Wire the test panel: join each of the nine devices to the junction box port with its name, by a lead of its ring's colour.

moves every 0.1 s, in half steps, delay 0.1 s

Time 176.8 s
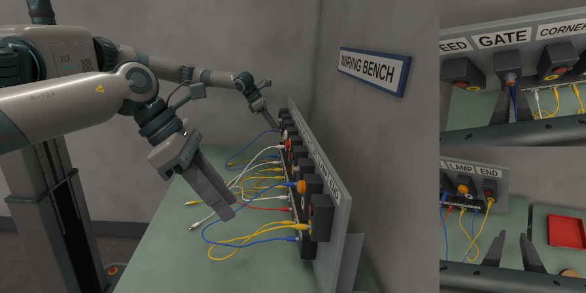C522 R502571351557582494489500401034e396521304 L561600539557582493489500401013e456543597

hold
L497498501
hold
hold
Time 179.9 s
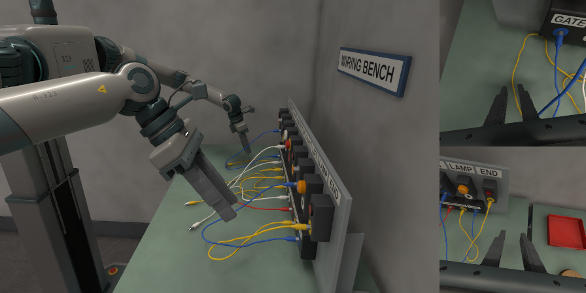C522 R501571352557582494489500401034e396520303 L530636562530595507523500403025e442549605

hold
L498498499
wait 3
L501498498
hold
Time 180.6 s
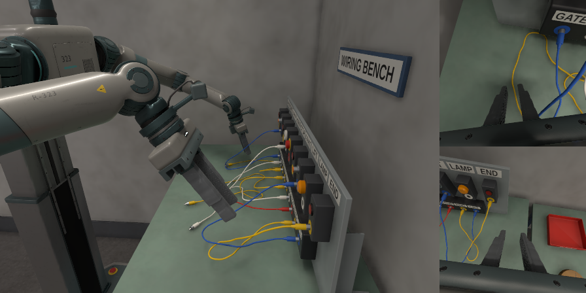C522 R501571352557582494489500401034e396520303 L530636562530595507523500403025e443550605

L501498498
hold
hold
hold
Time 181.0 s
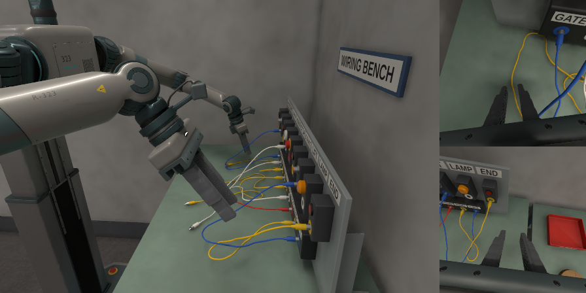C522 R501571352557582494489500401034e396520303 L530636561530595507523500403025e443550605

L497520501500492500500
L497540501500484500500
L497550501500482500500
L499544502500486500500
L497536501
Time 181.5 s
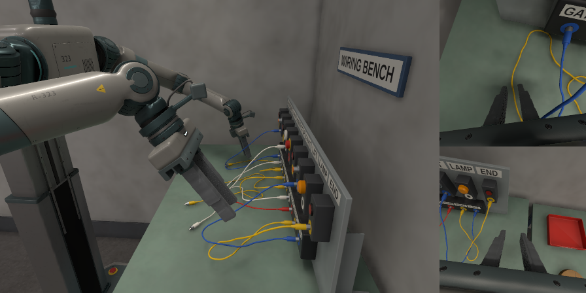C522 R501571352557582494489500401034e396520303 L530643561529595510531500405025e444554602

L497528501
hold
L497506501
hold
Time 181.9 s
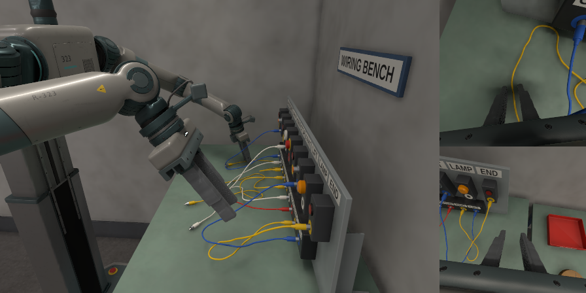C522 R501571352557582494489500401034e396520303 L530647561529595510533500406025e444556601

L497498501500500500476
hold
hold
hold
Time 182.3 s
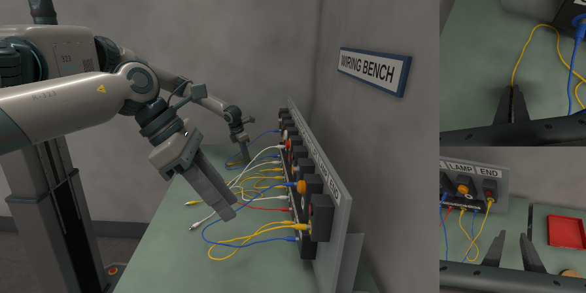C522 R501571352557582494489500401034e396520303 L530647562529595510533500406003e444556601

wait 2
L498498518
L495496537
L491496561e484480525
L489494576e478474531
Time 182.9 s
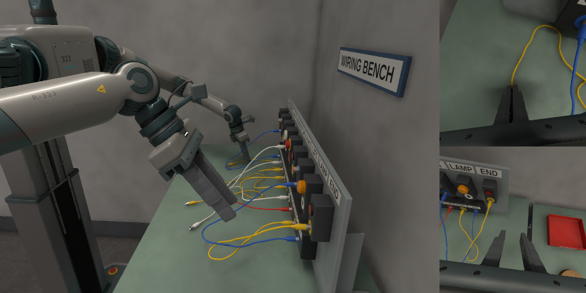C522 R501571351557582494489500401034e396520303 L530647565529595510533500406003e442554603

L487494587
L484494590
L483496589
L483496585
